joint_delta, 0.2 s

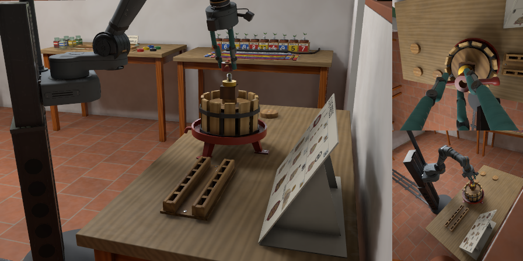R joints 15 26 27 75 -8 90 101, 581 -247 317, 24 18 -95, 13 -98 -16, 44. Torso joints 734. Base. Camera 12 -1556 556, 30 90 -32, 95 -33 -2

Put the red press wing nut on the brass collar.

R496498508488506494515491 B500500500
